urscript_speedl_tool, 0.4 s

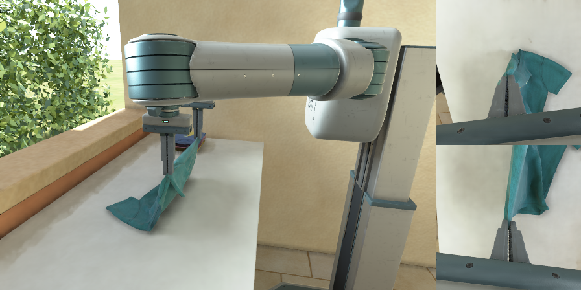R -71 346 1145, 0 100 0, -99 0 17, 4. L -132 345 787, -1 100 0, -100 -1 9, 3. Base. Camera 1339, 1 32 95, 100 -3 0

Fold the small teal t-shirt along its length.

speedl(in_tool([-0.002, -0.106, 0.106, 0.00, 0.00, 0.00]), a=5) # right
rq_move(248) # right
speedl(in_tool([0.010, -0.106, 0.105, 0.00, 0.00, 0.00]), a=5) # left
rq_move(248) # left
set_base([0.000, 0.000, 0.000])
